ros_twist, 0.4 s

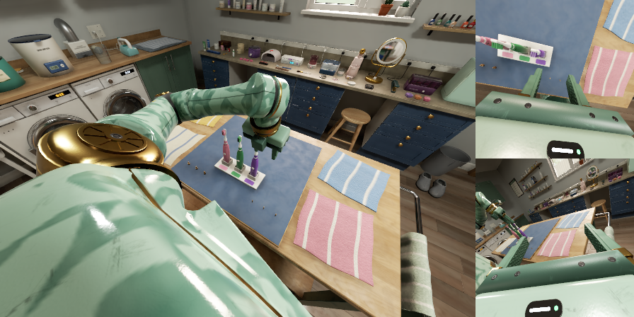R 311 -328 248, 70 71 -4, 69 -69 -22, 110. L 372 262 249, 28 8 -96, 27 -96 0, 49. Base. Camera 88 60 601, 43 50 -75, 76 -65 0

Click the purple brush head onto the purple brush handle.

right_twist: {linear: {x: 0.000, y: 0.000, z: 0.000}, angular: {x: 0.00, y: 0.00, z: 0.00}}
right_gripper: {position: 0.110}
left_twist: {linear: {x: 0.062, y: -0.186, z: -0.043}, angular: {x: 0.02, y: -0.11, z: -0.01}}
left_gripper: {position: 0.049}
cmd_vel: {linear: {x: 0.000, y: 0.000}, angular: {z: 0.000}}
